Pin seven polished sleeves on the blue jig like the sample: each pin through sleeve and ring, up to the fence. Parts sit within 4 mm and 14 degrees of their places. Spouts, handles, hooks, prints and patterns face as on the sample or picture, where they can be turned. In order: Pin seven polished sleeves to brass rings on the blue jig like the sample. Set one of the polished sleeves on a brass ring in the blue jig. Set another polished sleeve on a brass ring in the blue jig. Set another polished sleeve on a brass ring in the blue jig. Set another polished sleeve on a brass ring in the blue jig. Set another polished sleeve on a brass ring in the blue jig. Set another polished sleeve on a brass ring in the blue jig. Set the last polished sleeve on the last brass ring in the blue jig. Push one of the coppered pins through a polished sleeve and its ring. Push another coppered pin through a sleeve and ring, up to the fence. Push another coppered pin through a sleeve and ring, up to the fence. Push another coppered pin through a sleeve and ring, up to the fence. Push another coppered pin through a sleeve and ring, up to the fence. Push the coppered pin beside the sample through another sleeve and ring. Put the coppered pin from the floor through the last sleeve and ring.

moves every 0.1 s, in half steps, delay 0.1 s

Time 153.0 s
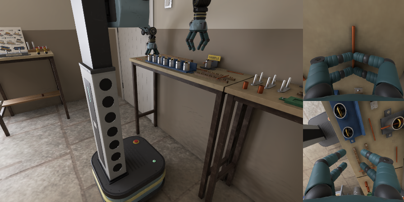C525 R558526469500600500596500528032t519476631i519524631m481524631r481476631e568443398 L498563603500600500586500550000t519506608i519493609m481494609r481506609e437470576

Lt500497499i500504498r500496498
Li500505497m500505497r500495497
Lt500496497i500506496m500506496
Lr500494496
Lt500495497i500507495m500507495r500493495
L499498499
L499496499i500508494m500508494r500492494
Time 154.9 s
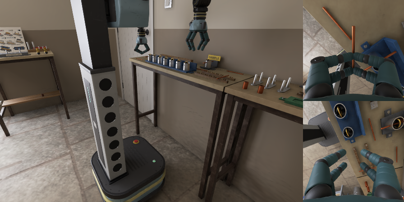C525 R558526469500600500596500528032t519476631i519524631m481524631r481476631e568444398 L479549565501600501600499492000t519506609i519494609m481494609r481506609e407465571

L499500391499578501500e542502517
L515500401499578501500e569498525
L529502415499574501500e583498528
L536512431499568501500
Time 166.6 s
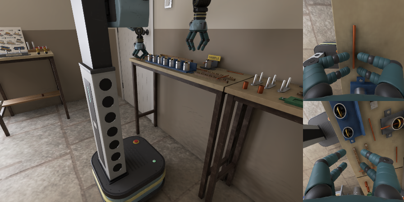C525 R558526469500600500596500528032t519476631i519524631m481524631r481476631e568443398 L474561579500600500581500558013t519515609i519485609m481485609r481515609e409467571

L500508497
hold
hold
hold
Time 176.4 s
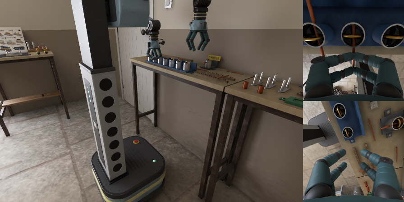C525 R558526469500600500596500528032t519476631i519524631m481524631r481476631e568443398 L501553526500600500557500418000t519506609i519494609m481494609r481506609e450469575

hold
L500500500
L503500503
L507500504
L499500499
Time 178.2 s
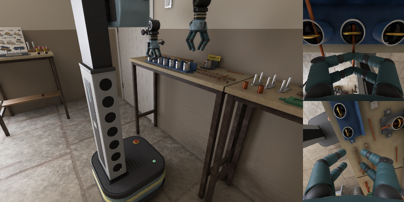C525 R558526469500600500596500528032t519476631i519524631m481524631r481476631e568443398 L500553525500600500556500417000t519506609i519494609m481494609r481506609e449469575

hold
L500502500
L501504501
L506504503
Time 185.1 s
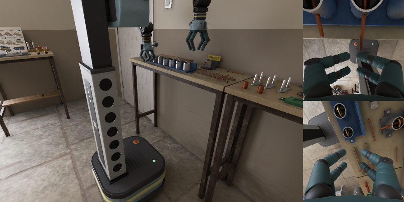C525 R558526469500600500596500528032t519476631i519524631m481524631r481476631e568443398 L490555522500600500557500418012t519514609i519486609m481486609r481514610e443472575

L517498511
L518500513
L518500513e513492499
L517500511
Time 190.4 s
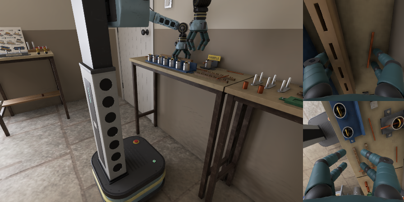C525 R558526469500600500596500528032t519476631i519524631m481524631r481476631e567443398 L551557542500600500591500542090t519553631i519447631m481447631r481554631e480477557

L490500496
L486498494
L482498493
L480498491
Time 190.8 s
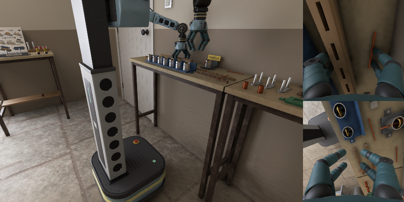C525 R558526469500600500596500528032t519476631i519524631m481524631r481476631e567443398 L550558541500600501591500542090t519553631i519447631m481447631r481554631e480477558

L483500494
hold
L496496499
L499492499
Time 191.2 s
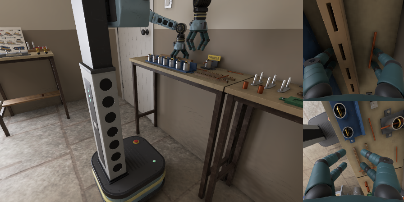C525 R558526469500600500596500528032t519476631i519524631m481524631r481476631e568443398 L548558541500600501591500542090t519553631i519447631m481447631r481554631e478477559

L500492500
hold
hold
hold
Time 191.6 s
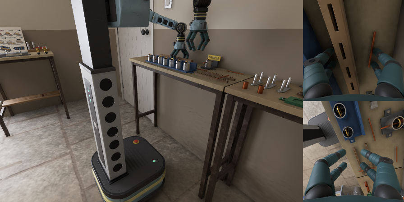C525 R558526469500600500596500528032t519476631i519524631m481524631r481476631e568443398 L548557541500600500591500542090t519553631i519447631m481447631r481554631e478476559

hold
L497494500
L497486500
L497466500
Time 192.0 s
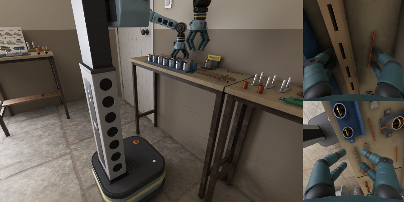C525 R558526469500600500596500528032t519476631i519524631m481524631r481476631e568443398 L548557541500600500591500542090t519553631i519447631m481447631r481554631e478476559

L496446499499498499500t500506500i500494500m500494500r500506500
L494426497496488499500t500508500i500492500m500492500r500507500
L489416494494472497500
L486422491493450496500
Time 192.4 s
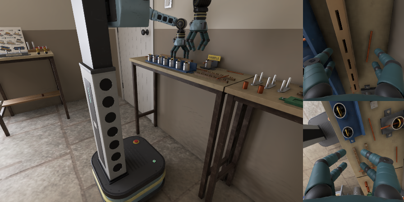C525 R558526469500600500596500528032t519476631i519524631m481524631r481476631e567443398 L548549540500600500590500544100t519558631i519442631m481443631r481558631e477473561

L486438491490432493500
L489462494487418490500e469486522
L497480500487412487500e473492518
L506492506489408486500
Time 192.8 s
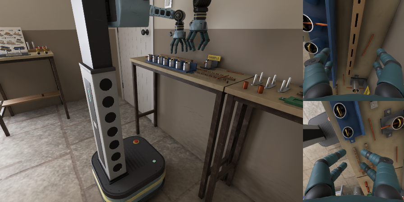C525 R558526469500600500596500528032t519476631i519524631m481524631r481476631e568443398 L546539539504600497574499567106t519561631i519439631m481439631r481561631e472469565

L514498511490408484500
L525500517493406484500
L535504524496406482500
L546518530499408482500
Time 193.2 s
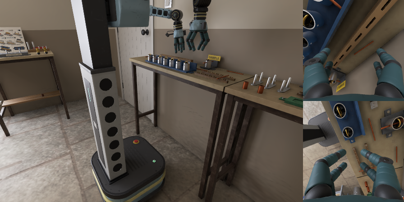C525 R558526469500600500596500528032t519476631i519524631m481524631r481476631e568443398 L549537541516599496524500597106t519561631i519439631m481439631r481561631e468468567

L552536533502412482500
L548556531503426486500
L541566527503444489500
L525558517503464492500
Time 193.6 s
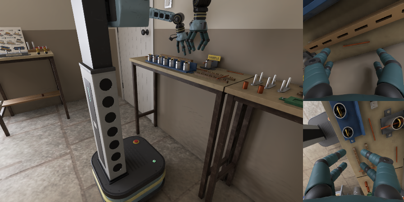C525 R558526469500600500596500528032t519476631i519524631m481524631r481476631e568443398 L557542546525597507474500596106t519561631i519439631m481439631r481561631e472472565

L513540510
hold
hold
L497502500500500500500
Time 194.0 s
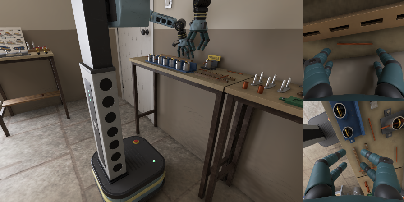C525 R558526469500600500596500528032t519476631i519524631m481524631r481476631e568443398 L561550549526596512459500591106t519561631i519439631m481439631r481561631e475476562

hold
hold
hold
L499506499
L499514499
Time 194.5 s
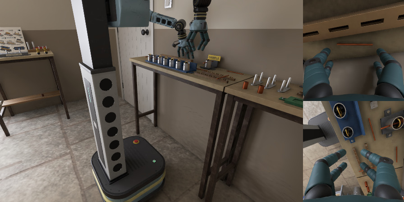C525 R558526469500600500596500528032t519476631i519524631m481524631r481476631e568443398 L561551549526596512459500591106t519561631i519439631m481439631r481561631e475476562

L497520500
L499522501
L499522501
L497518500
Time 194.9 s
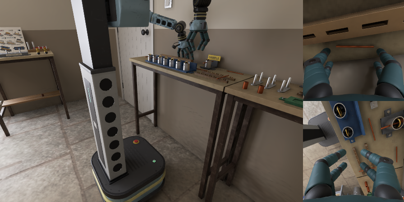C525 R558526469500600500596500528032t519476631i519524631m481524631r481476631e568443398 L561553549526596512459500591106t519561631i519439631m481439631r481561631e476477561

L497514500
hold
L499504499
hold
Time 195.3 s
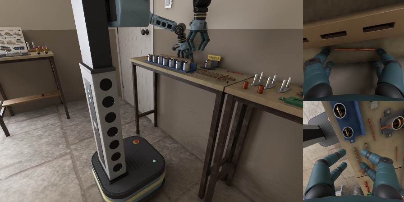C525 R558526469500600500596500528032t519476631i519524631m481524631r481476631e568443398 L561556549526596512459500591106t519561631i519439631m481439631r481561631e476479560

hold
hold
Lt500495500i500505500m500506500r500495500
hold
Lt500495500i500505500r500495500
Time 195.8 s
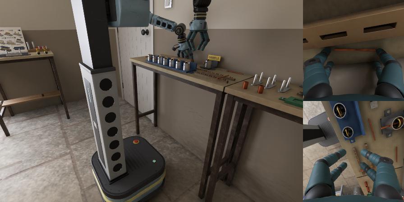C525 R558526469500600500596500528032t519476631i519524631m481524631r481476631e568443398 L561557549526596512459500591103t519559631i519440631m481442631r481559631e476479560

Lt500495500i500505500m500504500r500495500
Lt500498500i500503500r500498500
Lt500498501i500503501m500504501r500497501
L497500500t500497501i500504501
L496500501500498500500r500498500
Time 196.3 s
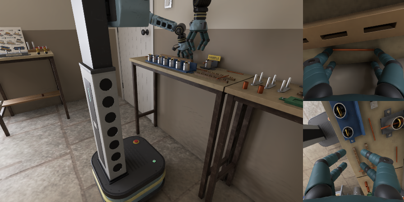C525 R558526469500600500596500528032t519476631i519524631m481524631r481476631e568443398 L561556549526596512459500591095t519555631i519444631m481447631r481554631e476479560

L494500506500490500500m500502500
L491500511500480500500t500498500
L484500521500470500500
L474500531501462499500e490494510
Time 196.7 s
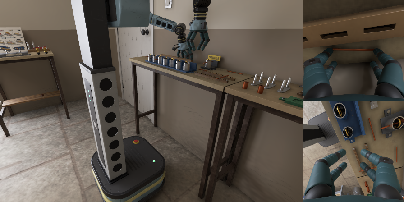C525 R558526469500600500596500528032t519476631i519524631m481524631r481476631e568443398 L561556550526596513454500589093t518554631i519445631m481450632r481552632e476479560

L463500545501466499500e477492520
L451500559e462490529
L443500567500490500500
L439500574
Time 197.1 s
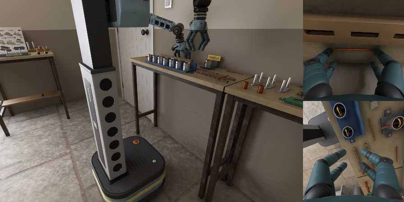C525 R558526469500600500596500528032t519476631i519524631m481524631r481476631e568443398 L556556556523596518439500579093t518554631i519445631m481450632r481552631e472478563

L437500576
L439500574
L437500573
L439500574
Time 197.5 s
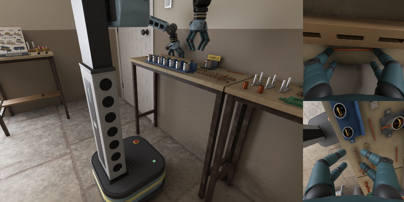C525 R558526469500600500596500528032t519476631i519524631m481524631r481476631e568443398 L546556569523596518438500578093t518554631i519445631m481450632r481552631e462476569

L439500574
L439500574
L439500574e448488515
L437500573
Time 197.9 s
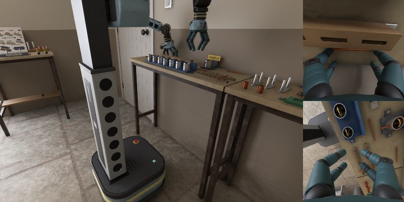C525 R558526469500600500596500528032t519476631i519524631m481524631r481476631e568443398 L537556580523596518438500578093t518554631i519445631m481450632r481552631e452475573

L439500574
L439500574
L439500574
L439500574
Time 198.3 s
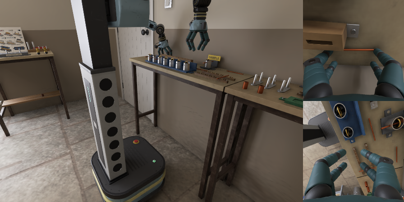C525 R558526469500600500596500528032t519476631i519524631m481524631r481476631e568443398 L526556594523596518438500578093t518554631i519445631m481450632r481552631e443474575

L439500574
L439500574
L440500573
L440500570
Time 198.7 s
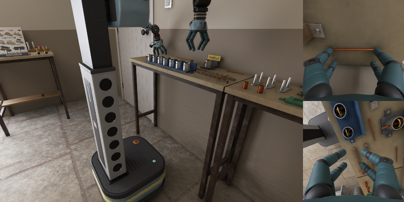C525 R558526469500600500596500528032t519476631i519524631m481524631r481476631e568443398 L517556605523596518438500578093t518554631i519445631m481450632r481552631e436473576

L447500563500506500500
L456500552500516500500
L471500537501522499500
L483500522501520499500
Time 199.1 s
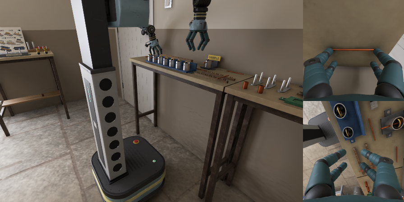C525 R558526469500600500596500528032t519476631i519524631m481524631r481476631e568443398 L507556617523596517440500580093t518554631i519445631m481450632r481552631e431473576

L491500511501514499500i500502500
Lt500499500i500501500
Lt500502500i500498500m500498500r500502500
Lt500505500i500496500m500495500r500505500
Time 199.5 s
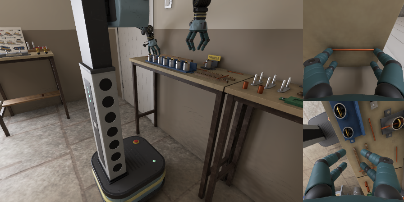C525 R558526469500600500596500528032t519476631i519524631m481524631r481476631e568443398 L505556620525596515448500585093t518554631i519444631m481450632r481552631e430473575

L500500497t500508500i500493500m500490500r500508500
Lt500508500r500508500
Li500495500m500493499
Lt500503500
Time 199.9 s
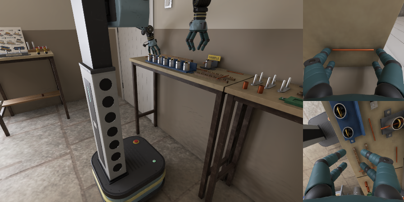C525 R558526469500600500596500528032t519476631i519524631m481524631r481476631e568443398 L505557620525596515448500586107t518561631i519438631m481442632r481559631e430473575

hold
Lt500499501i500504502m500502501r500498501
Lt500497501i500504501
Li500504501
hold
Lr500499500
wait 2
L499496499
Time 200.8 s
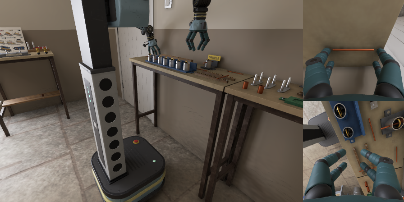C525 R558526469500600500596500528032t519476631i519524631m481524631r481476631e568443398 L505556620525596515448500586107t518562632i519439632m481442632r481558632e430473575

L497490497499502501500
L496482499499506501500m500501500
L493474499500516503500
L490468499499526504500
L489466497497534506500t500492499i500509499m500507499r500493499
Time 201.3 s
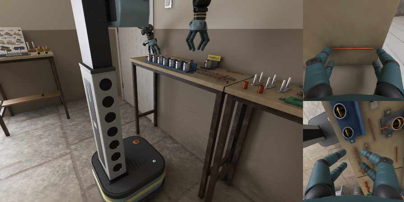C525 R558526469500600500596500528032t519476631i519524631m481524631r481476631e568443398 L504554620525596514451500587106t518562632i519439632m481442632r481558632e430473576

L490476496497528506500t500490499i500510499m500509499r500491499
L494486497t500491499i500509499m500509499r500491499
Lt500489500i500510500m500510497r500490499
Lt500488493i500511493m500511490r500490492
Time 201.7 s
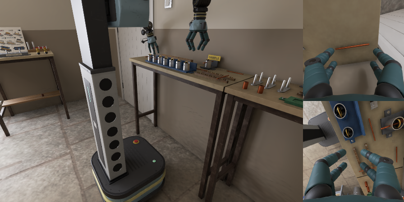C525 R558526469500600500596500528032t519476631i519524631m481524631r481476631e568443398 L503550620524597509466500594088t518552631i519448631m481450631r481550632e429471576

Lt500488489i500511489m500514485r500488487
Lt500484482i500517482m500515483r500484482
Lt500492494i500506497m500504499r500495497
L496492496500502500500t500506509i500493509m500489512r500509510
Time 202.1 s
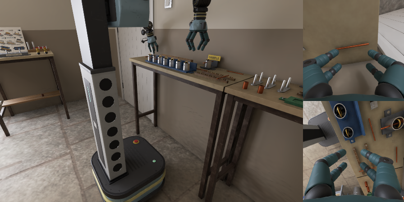C525 R558526469500600500596500528032t519476631i519524631m481524631r481476631e568443398 L503550620524597508466500594058t519536621i519462622m481466619r481536621e429471576

L490488490500506500500t500512515r500509513
L475490477500518503500t500510510r500509509
L459494464499534507500t500500498i500503495m500504495r500497495
L447496451499552510500t500487485i500515483m500516483r500486483
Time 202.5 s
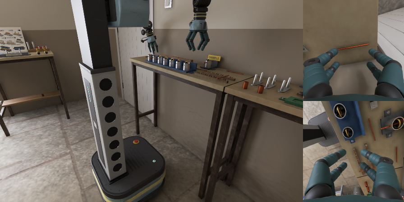C525 R558526469500600500596500528032t519476631i519524631m481524631r481476631e568443398 L502549619524597508468500595069t519542629i519457629m481457629r481542629e427471576

L441498446498564513500t500485483i500515483
L448498447500572514500t500488485i500511486m500511486r500489486
L459498456500576514500t500493491i500508491m500507491r500492491
L478498466501576516500t500492495i500508495m500508495r500492495
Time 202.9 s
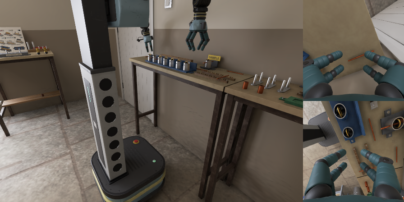C525 R558526469500600500596500528032t519476631i519524631m481524631r481476631e568443398 L492549611519598500502499600041t519529614i519471614m481471614r481529614e419469574

L496500479503576514500t500491498i500509497m500509497r500491497
L516500490506576514500t500490499i500509499m500510499r500490499
L532500505507578513500t500495499i500506499m500506499r500494499
L551500517510576513500t500499499i500501499m500501499r500499499
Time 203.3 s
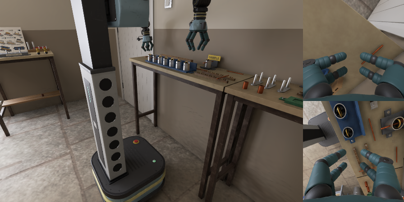C525 R558526469500600500596500528032t519476631i519524631m481524631r481476631e568443398 L490549607510599495545500589022t519518609i519480610m481480609r481520609e421469575

L563506525510572510500t500499499i500502499m500501499r500499499
L563524527508562509500t500500501i500501500
L555538524508548506500t500499500i500502500m500502500r500498500
L537540517507530504500
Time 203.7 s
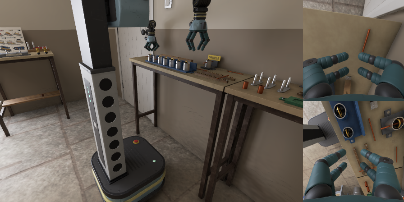C525 R558526469500600500596500528032t519476631i519524631m481524631r481476631e568443398 L499551610502600497578500563017t519516609i519483609m481483609r481517608e435472576

L520532509
L506518503m500501500
L500508500t500499500
L499502499501500499500t500500501
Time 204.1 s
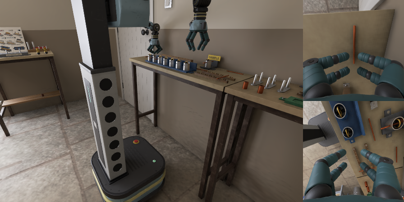C525 R558526469500600500596500528032t519476631i519524631m481524631r481476631e568443398 L504556613499600499585501552015t519516609i519484609m481484609r481516609e443475575

Lt500499500i500501500r500499500
hold
L500498497
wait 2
L500496497
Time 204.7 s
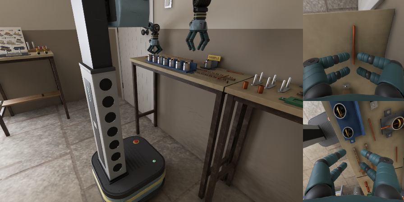C525 R558526469500600500596500528032t519476631i519524631m481524631r481476631e568443398 L504557613500600500585500552013t519515609i519485609m481485609r481515608e443476575

hold
hold
L499498496
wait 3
L500506497
L500514497
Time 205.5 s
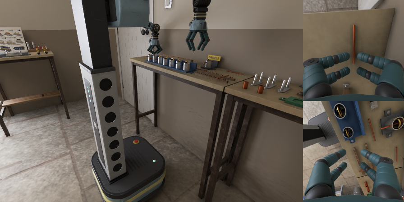C525 R558526469500600500596500528032t519476631i519524631m481524631r481476631e568443398 L504557613500600500585500552013t519515609i519485609m481485609r481515608e443476575

L499520496
L497522497
L497522497
L499518499
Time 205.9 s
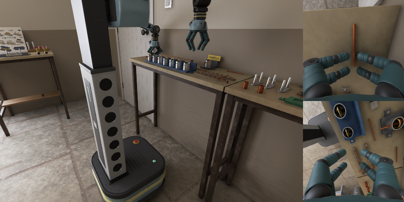C525 R558526469500600500596500528032t519476631i519524631m481524631r481476631e568443398 L504560612500600500585500552013t519515609i519485609m481485609r481515608e444477574

L499512499
L499508499
hold
hold
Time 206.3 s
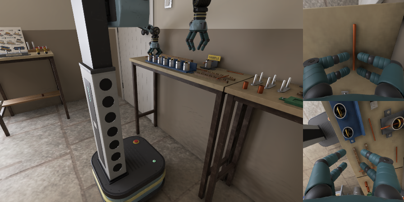C525 R558526469500600500596500528032t519476631i519524631m481524631r481476631e568443398 L504563613500600500585500552013t519515609i519485609m481485609r481515608e445478574

L500498497
Lt500495501i500505501m500504501r500496501
hold
Lt500495500i500505500m500505500r500495500
Lt500495500i500505500m500505500r500495500
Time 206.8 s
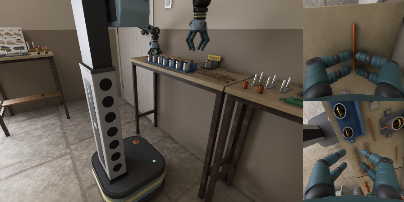C525 R558526469500600500596500528032t519476631i519524631m481524631r481476631e568443398 L505563612500600500585500552007t519511609i519488609m481487609r481512609e445478574

Lt500495500i500505500m500505500r500495500
Lt500495500i500505500m500505500r500495500
Lt500500499i500501499m500500499r500500499
Lt500498497i500503496m500503497r500497497
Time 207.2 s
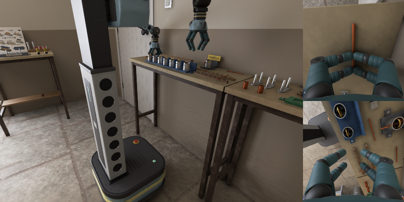C525 R558526469500600500596500528032t519476631i519524631m481524631r481476631e568443398 L505563612500600500585500552000t519506610i519493610m481493609r481506609e445478574

hold
Lt500497499i500504498m500504498r500496498
Lt500497499i500505498m500504498r500496498
Lm500505498r500496498
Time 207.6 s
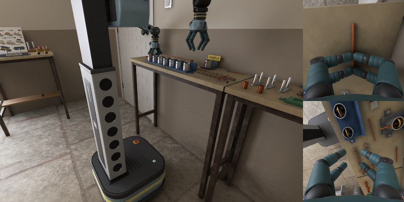C525 R558526469500600500596500528032t519476631i519524631m481524631r481476631e568443398 L505563612500600500585500552000t519506608i519493608m481493608r481506608e445478574

Lt500496498i500506497m500505497r500495497
Lt500495497i500506496m500506496
L499498499i500507496r500494496
L499496499t500495496i500508494m500507495r500493495e507494501
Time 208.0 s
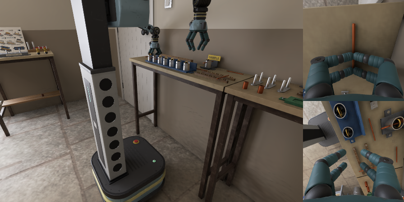C525 R558526469500600500596500528032t519476631i519524631m481524631r481476631e568443398 L505562612500600500585500552000t519506609i519494609m481494608r481506608e445478574

L497494497
L497490494500502500500t500494495i500509493m500508494r500492494
L497484486500506500500
L497468463500514500500t500493495i500510492m500509493r500491493
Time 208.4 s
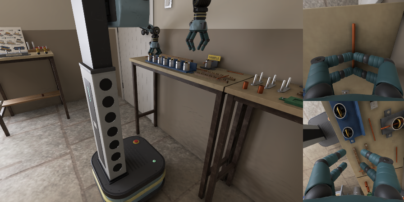C525 R558526469500600500596500528032t519476631i519524631m481524631r481476631e568443398 L504562612500600500586500552000t519506609i519494609m481494608r481506608e445477574

L499448436500526500500
L498426404500538500500t500493494i500511491m500510492r500490492
L495414378500548500500
L495416364497556500500t500492494i500512490m500511491r500489491
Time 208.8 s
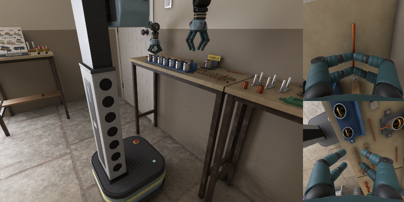C525 R558526469500600500596500528032t519476631i519524631m481524631r481476631e568443398 L504553601500600501593500538000t519506609i519494609m481494608r481506608e438473576

L494430357497558500500
L495452356499560501500t500491493i500513489m500512490r500488490
L494472354499560501500
L494488354499560501500
